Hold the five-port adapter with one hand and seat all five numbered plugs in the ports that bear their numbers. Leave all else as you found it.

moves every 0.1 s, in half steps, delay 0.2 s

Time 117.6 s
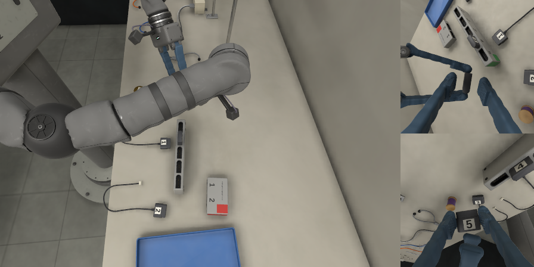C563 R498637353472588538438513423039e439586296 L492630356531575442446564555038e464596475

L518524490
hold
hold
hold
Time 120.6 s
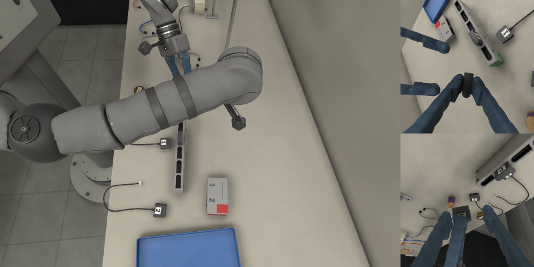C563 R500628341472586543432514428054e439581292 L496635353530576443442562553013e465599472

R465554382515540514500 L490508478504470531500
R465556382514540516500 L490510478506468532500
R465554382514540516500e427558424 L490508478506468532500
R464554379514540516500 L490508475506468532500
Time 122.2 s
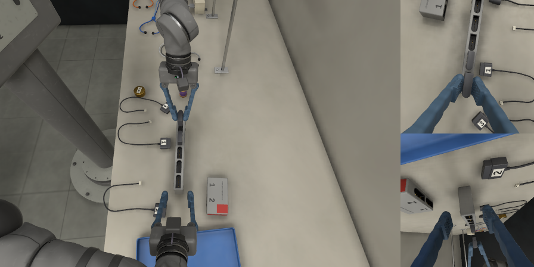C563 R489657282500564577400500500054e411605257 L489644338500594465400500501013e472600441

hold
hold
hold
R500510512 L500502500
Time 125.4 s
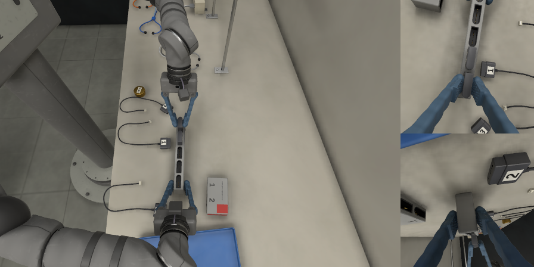C563 R489665292500564577400500500029e409612260 L489653338500593464400499500013e470607441

L499526497
L499526497
L498514499
L500506500
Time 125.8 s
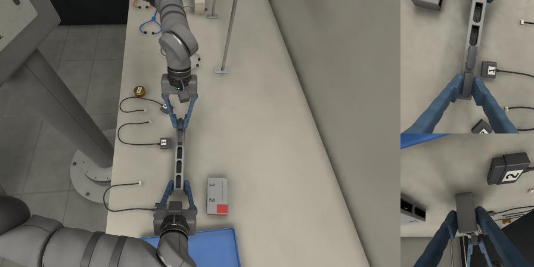C563 R489665292500564577400500500029e409612260 L489656338500593464400499500013e469608441

L500502500
L499498502
hold
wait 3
R501500498500500500523 L500498500500500500517
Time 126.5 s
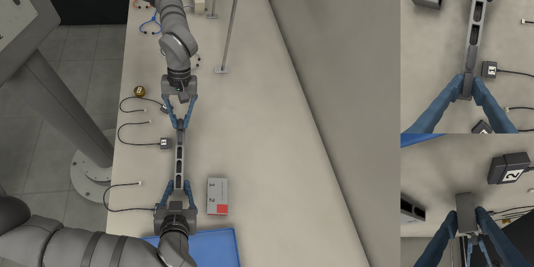C563 R489665292500564577400500500029e409612260 L489656338500593464400499499013e469608442

hold
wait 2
L500498500
hold
R499494494 L501494503
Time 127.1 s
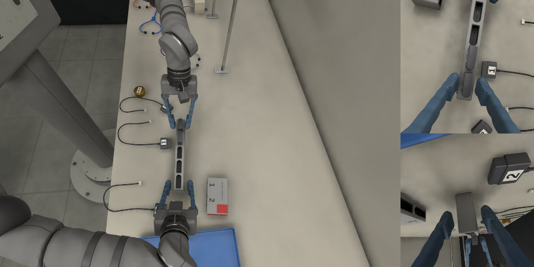C563 R489665292500564577400500500052e409612260 L489655338500593464400499499030e469608442

R499486486 L501486506
R499474471498500499500 L494468513500498500508
R497460458498498499503 L486446519499496502500
R491452457494492494503 L470426526497490505500
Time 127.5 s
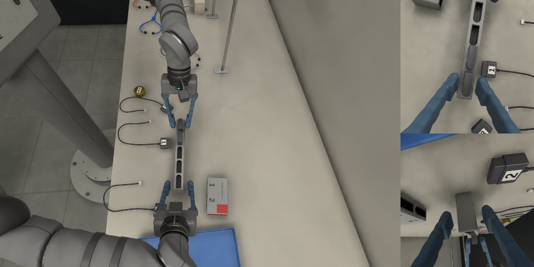C563 R489664291500564577400500500052e409611260 L489654339500593464400499499030e469607442

R485454472490484489503 L451414531496484510500e503480533
R477458495486476484503 L432408531496478514500
R471466513481468481503e477492476 L419406532495474516500
R469470523478466479500 L412406533494472517500
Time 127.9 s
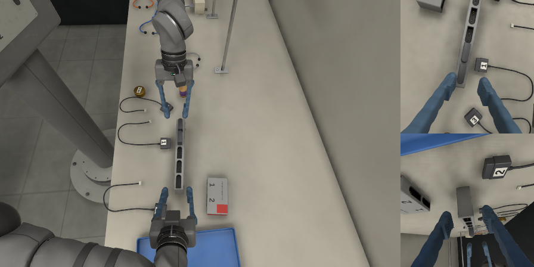C563 R489658285499566575400502498052e408606256 L486645342500593463400498495038e470603447

R466472528479464477500 L409406533494472517500
R467472531479464477500 L410408532494472517500
R468476529479464477500 L416410530496474518500
R473482533479464477500 L428422526495476516500
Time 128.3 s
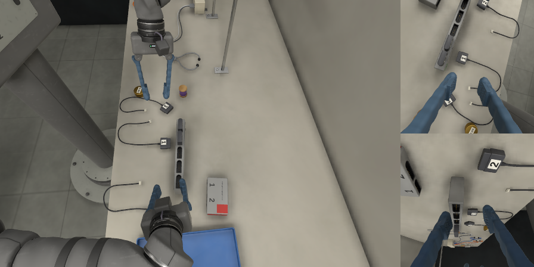C563 R483651288494576565404513476055e404605252 L470627348498591459403488478038e471601452

R478492536479464477500 L445442520497482512500e504492493
R486502541479464477500 L464464513499490509500
R492512544479464477500 L482482506
R498516546479464477500
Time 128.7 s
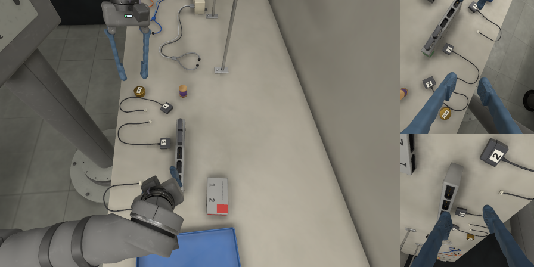C563 R478648293493584553414522454055e401603249 L457613353497589455409479465038e471598453

R498520548479464477500 L498498499
R498520548479464477500
R498522548479464477500
R499522547479464477500
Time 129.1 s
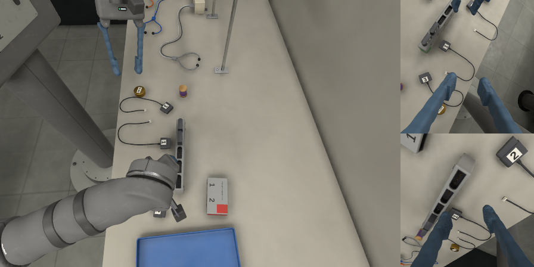C563 R477650300494591542427525436055e402603249 L455611354495589456410477463038e472598452

R499520547477464476500
R499520547477464476500
R498520548477464476500
R498520548479464477500
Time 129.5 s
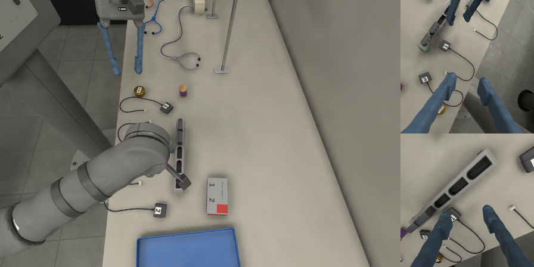C563 R477654308499596529446524419055e405603251 L455611354495589456410477463038e472598452

R499520547479464477500
R501520548479464477500
R500520549479464477500
R501518548479466477500e523492516
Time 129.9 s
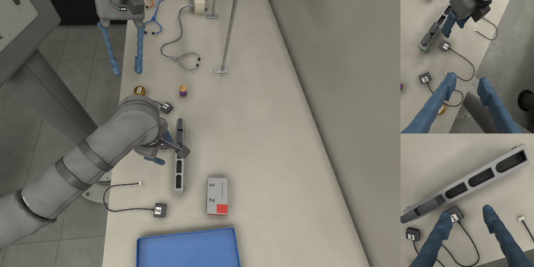C563 R477658317509598515471517406055e408603254 L455611353495589456410477463038e472598451

R499518547479466477500e526482516
R501516540482470480500e526474511
R500512531488478485500e521476508
R500508519494486491500e513482506
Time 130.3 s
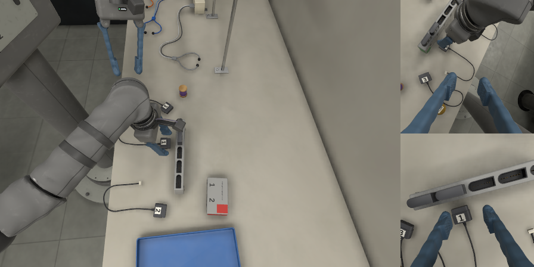C563 R477661325521598505493506400055e412602257 L455611353495590456410477463038e472598451

R499504509e506492501
hold
hold
R500500500500500500500
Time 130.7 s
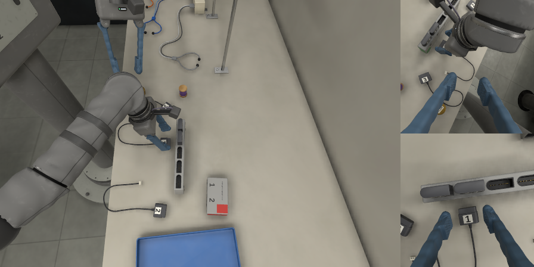C563 R477663330527596501504500400055e415598258 L455611353495589456410477463038e472598451

hold
R500502500
R500512500
R498524499
R499538497e498510503
R501544498e501504503
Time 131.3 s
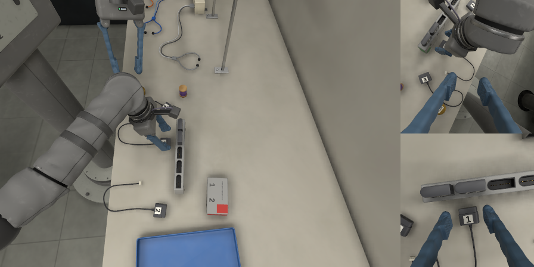C563 R477664330527596501504500400055e415598258 L455611353495589456410477463038e472598452

R500542500e501504503
R500530500
R500518500
R500508500
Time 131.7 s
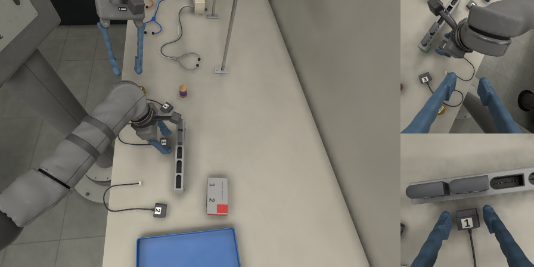C563 R477671330527596501504500400055e415600259 L455611354495589456410477463038e472598452

hold
R500500500500500500460
R500500500500500500460
R500500500500500500460
hold
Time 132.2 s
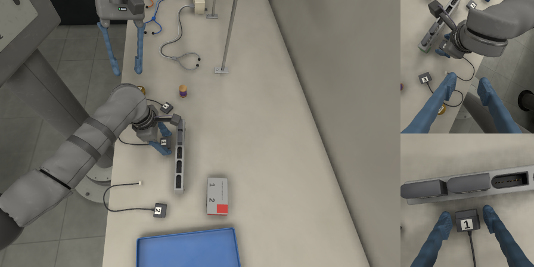C563 R477673330527596501504500400055e414601259 L455611353495589456410477463038e472598452

R500500500500500500460
R500500500500500500490
R500500500500500500490
R500500500500500500490
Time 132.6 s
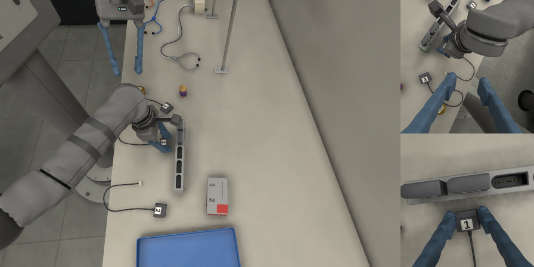C563 R477673330527596501504500400039e414601259 L455611353495589456410477463038e472598452

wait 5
R500488500 L500500500500498500500
R498474499 L500500500499496502500
R497458501503506502500 L500500500498494503500
R494452501507514504500 L500500500497492505500
R492458502514524508500 L500500500497490505500
R487468502517532510500 L500500500499488506500
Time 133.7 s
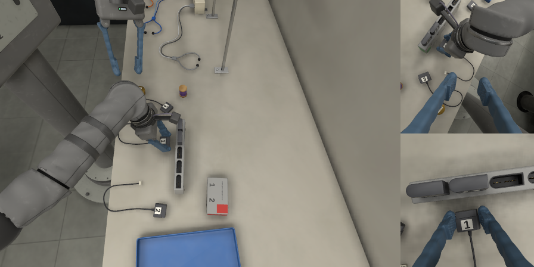C563 R477669329527596502503501400039e414599258 L455611353495589455411476462038e471598452

R486478501520538513500 L500500500499488506500
R486482501520540513500 L500500500499488506500
R486482501522540514500 L498500499496488507500
R486482501522540514500 L498500499496488507500
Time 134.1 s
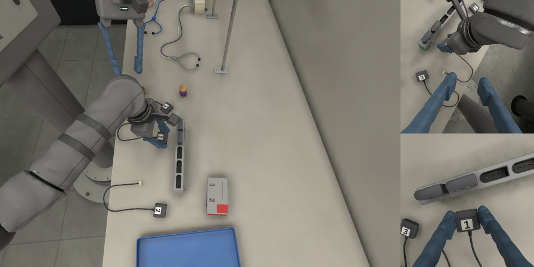C563 R475663330523597506486510401039e413598257 L455611353495588454414472457038e471600452

R485482502522540514500 L500500500498488508500
R485482502522540514500 L500500500499488506500
R485482502522540514500 L500500500499488506500
R486482501522540514500 L500500500497488505500
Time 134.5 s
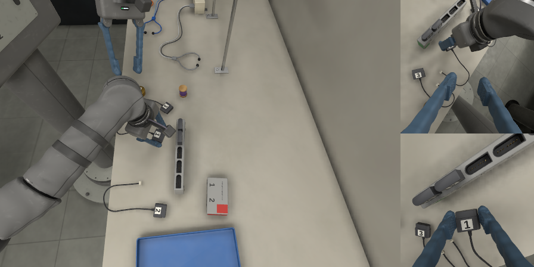C563 R472660330517597514462520410039e410601255 L455611353495587451419468451038e470602452

R485482502520540513500 L501500498497488505500
R486482503520540513500 L501500498498488508500
R486482503522540514500 L500500500498490508500
R487484502522540514500 L500500500498488508500
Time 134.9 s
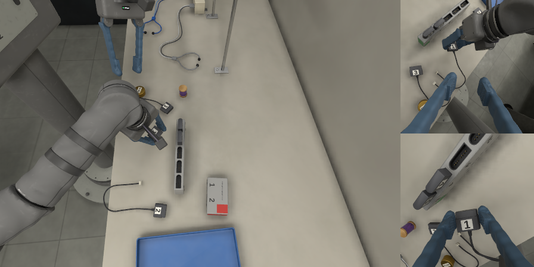C563 R470656330514596523440527425039e406604253 L455611353495586450424464446038e469604453

R486482501522540514500 L500500500499488506500
R486482501522540514500 L500500500499488506500
R486482501522540514500 L498500499499490506500
R487482502522540514500 L500500500497488505500
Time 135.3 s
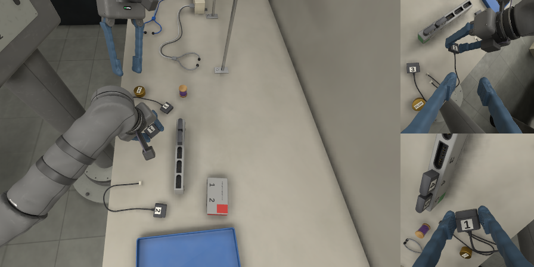C563 R468653331514594532422530445039e401608251 L455611353495585448429460441038e468606453

R486482503522540514500 L500500500497488505500
R486482503520540513500 L500500500496488507500
R487482502520540513500 L501500498498488508500
R487482502522540514500 L501500498498488508500
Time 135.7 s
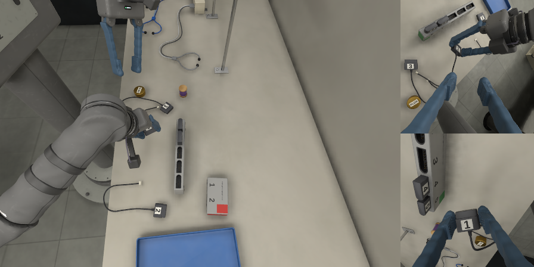C563 R465650331515590541409529470039e396612250 L455611353496584447435457437038e468607453

R487482502522540514500 L500500500499488506500
R487482502523540512500 L498500499499488506500
R487482502523540512500 L500500500499488506500
R488482500522540514500 L501500498497488505500
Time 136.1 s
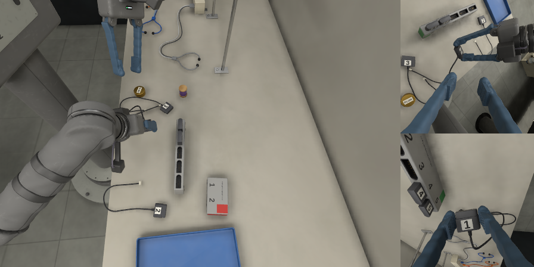C563 R463647331519586548403523497039e389617249 L455611353496583445442453434038e467609453

R487482502522540514500 L500504496497490505500
R487482502520540513500 L499512490497490505500
R487482502520540513500 L498532477e487532483
R488482500520540513500 L497554463500496504500
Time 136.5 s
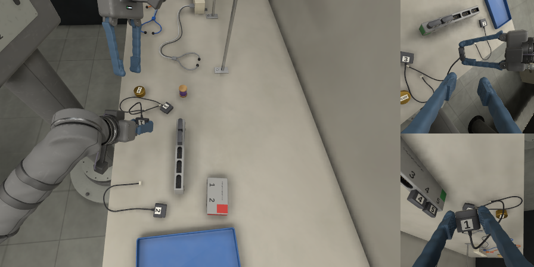C563 R461644331525581554404515523039e383621249 L455611353497582443448450430038e466611453

R488482500522538514500 L497570451
R490482501521536511500 L498574447500498500500e486530484
R491486499516528508500 L497564456e490518489
R494490501510520506500 L498546468
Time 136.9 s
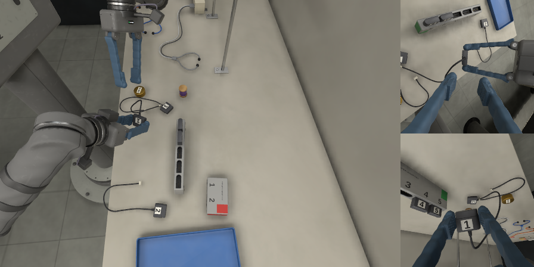C563 R459641332532576556411503546039e376626250 L455618347496582443452448429038e463617450

R497494501507512504500 L500526481
hold
hold
R500500500
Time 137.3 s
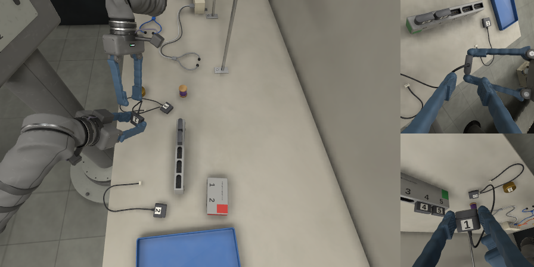C563 R457639332537573557419495558039e372628251 L455628341497582443452449429038e462620448

hold
hold
hold
L497502501500500500490
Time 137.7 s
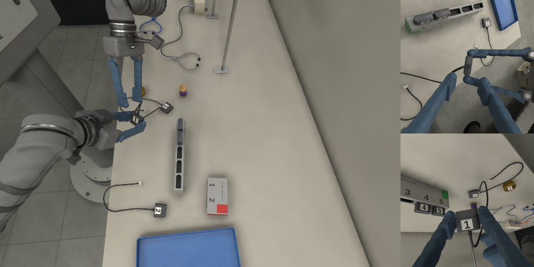C563 R457639332537573558419495559039e372629251 L455628341497582443452449429038e462620448

L496504500
L492508498500498500500
L493510496e501498506
L503510488e507488504
L519508481e509486496
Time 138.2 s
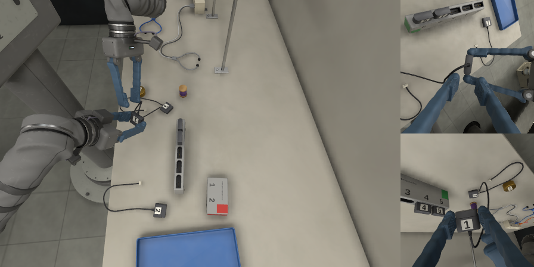C563 R457639332537573558419495559039e372629251 L454629340498582443452449429028e461621448

L531508472e508490486
L536510468
L526520469
L511528474
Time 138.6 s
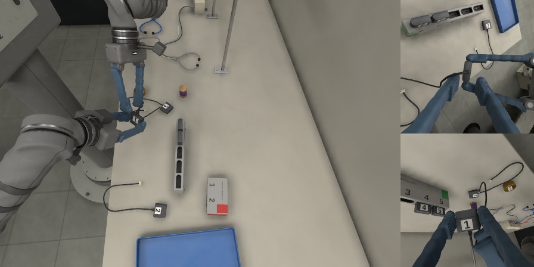C563 R457639332537573558419495559039e372629251 L457630337498582443452449429028e463619447

L500530481
L496526488498498499500
L494516494
L497508498
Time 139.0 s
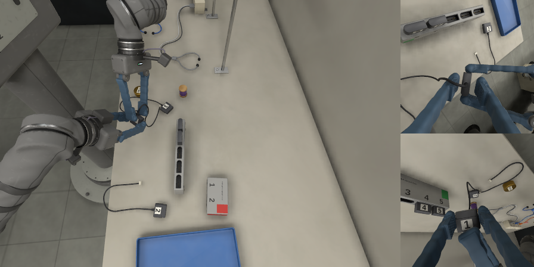C563 R457639332537573558419495559039e372629251 L459635333498582443452449429028e462620444

hold
hold
hold
hold
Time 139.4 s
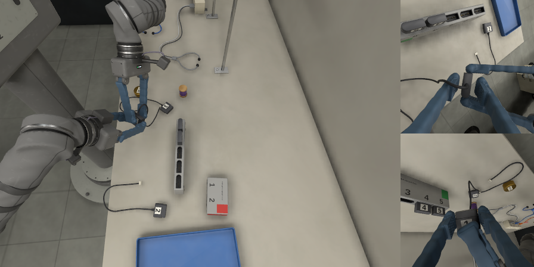C563 R457639332537573558419495559039e372629251 L458636332499582442453448429028e461622444

hold
hold
L500502500
hold
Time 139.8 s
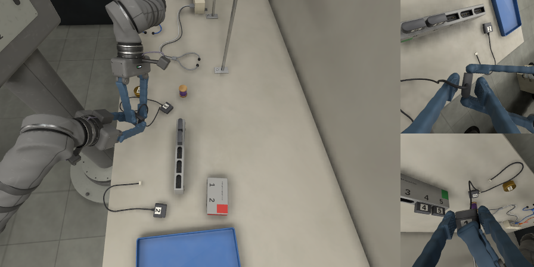C563 R457639332537573558419495559039e372629251 L458636332499582442453448429028e461622444

hold
L500500500
hold
hold
L500500500500500500472
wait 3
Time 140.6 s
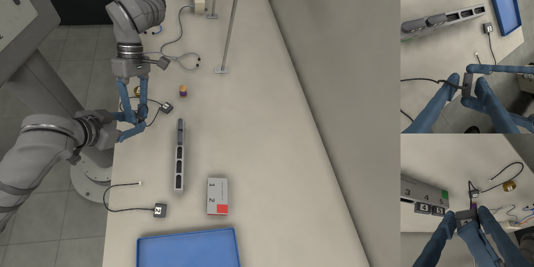C563 R457639332537573558419495559039e372629251 L458636332499582442453448429028e461622444

hold
hold
hold
hold
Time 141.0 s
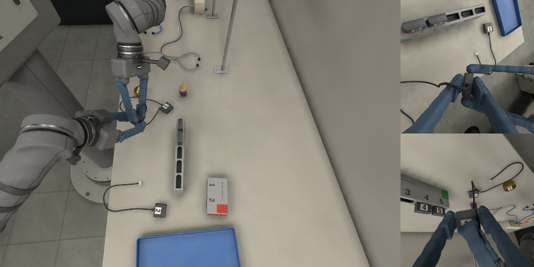C563 R457639332537573558419495559039e372629251 L458637332499582442453449428013e461622444

R500500500500500500515
hold
hold
hold
hold
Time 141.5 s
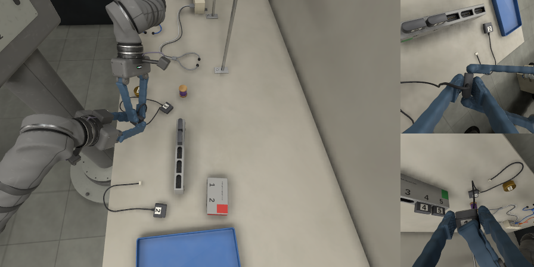C563 R457638332537573558419495559044e372629251 L458637332499582442453449428013e461622444

hold
R498494496
R491484488
R485470472498498499500
R480458452498496499500 L500498500
R489464434500492500500 L505490496501504498500
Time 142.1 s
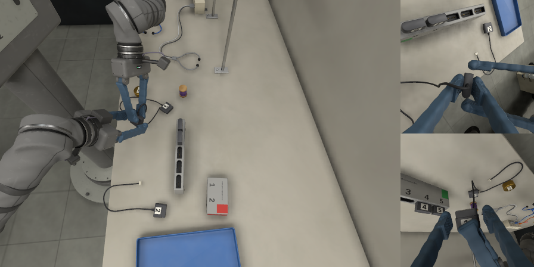C563 R457638331537573558419495559054e372628250 L458637332498582442453448429013e461622444

R506484422501484498500 L512476488503510495500
R527514414501476498500 L522458476505520489500
R545540408502470497500 L531440465507528485500
R556556405502466497500e524484496 L538426458507534481500
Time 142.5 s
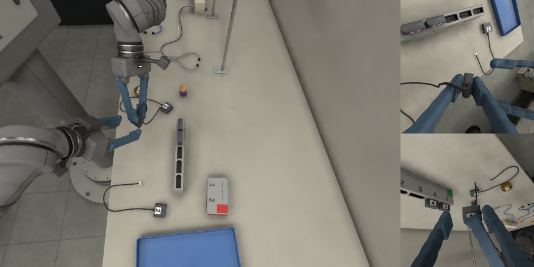C563 R455632321535573559417495555054e368622245 L459635332498582443451449429013e462620443

R562564404502466497500e542486500 L542416455508538479500
R563566405500464496500 L544414455509540477500
R563566405500464496500 L544412455507540476500
R565564406499466494500 L545416453507538476500
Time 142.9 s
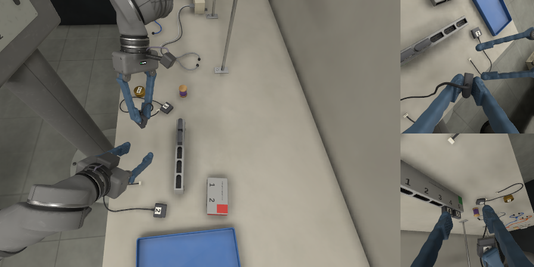C563 R464640305524571566408496538054e371619243 L465624325496585447434458438013e470607434

R568560413498466496500 L547422451507538476500
R572550429498468496500 L552434445508538479500
R577536451498470496500 L558452440509540477500
R572522471498476496500 L565468432507540476500e488428420
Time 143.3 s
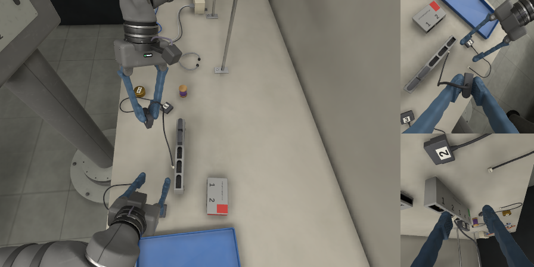C563 R475651289511570571402498518054e385614245 L473609317496588453416472454013e475588423

R559510487497482498500 L571484426507538476500e479438412
R540504496497490498500 L572494425507538476500e472446408
L572500425507536476500
R507500500 L560516433506532478500
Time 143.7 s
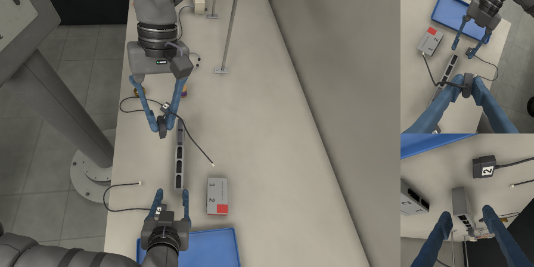C563 R487656282501569572400499502054e405606253 L484603306496591459404485475013e474573409

L544538447504526482500
L522568464501518487500
L503596480
L486614492
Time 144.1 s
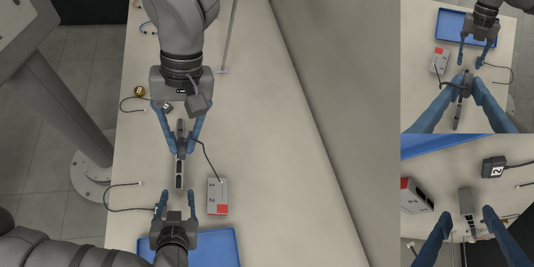C563 R489656282500570571400500500054e409604255 L494604294499593464400497495013e467566394

L478622498
L477622500
L477620500e494582510
L483612501e490576505
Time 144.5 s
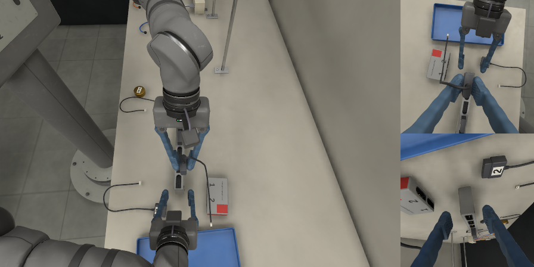C563 R489656282500570571400500500054e408604255 L494619292501593464400500499013e467576393

L487600502
L493578500
L496556500
L498534499
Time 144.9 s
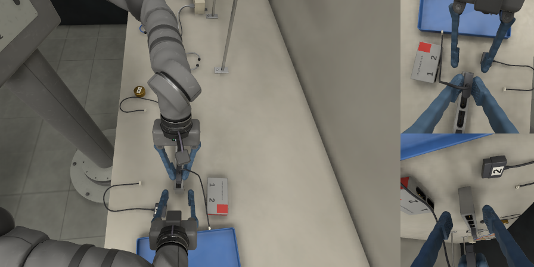C563 R489656282500570571400500500054e408604255 L490642292500593464400500499013e466589395

hold
hold
hold
hold
